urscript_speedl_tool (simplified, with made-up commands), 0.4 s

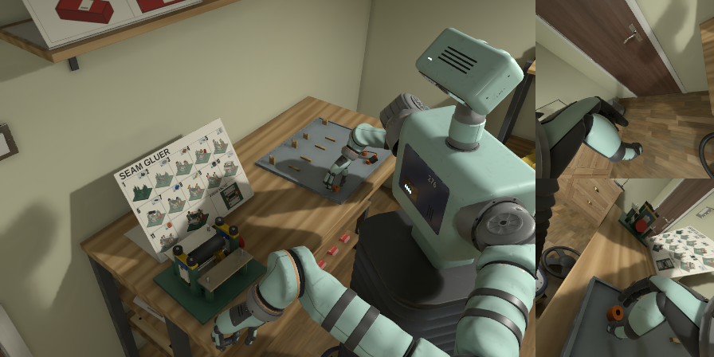R 243 963 1208, 0 100 0, -89 0 -45, 34, tips 13 16 105, 20 63 105, 6 63 105. L -60 700 428, 0 100 -1, 97 0 23, 20, tips 13 -16 104, 12 -62 105, 5 -36 62. Base. Camera 992, 0 61 79, 100 0 0

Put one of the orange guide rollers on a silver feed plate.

right: speedl(in_tool([0.000, -0.001, 0.013, 0.00, 0.00, 0.00]), a=5)
right: rq_move(160)
right: set_thumb([0.000, 0.008, 0.000])
right: set_index([0.000, -0.007, 0.000])
right: set_middle([0.000, -0.007, 0.000])
left: speedl(in_tool([0.000, 0.000, 0.000, 0.00, 0.00, 0.00]), a=5)
left: rq_move(191)
left: set_thumb([0.000, 0.000, 0.000])
left: set_index([0.000, 0.000, 0.000])
left: set_middle([0.000, 0.000, 0.000])
set_base([0.000, 0.000, 0.000])
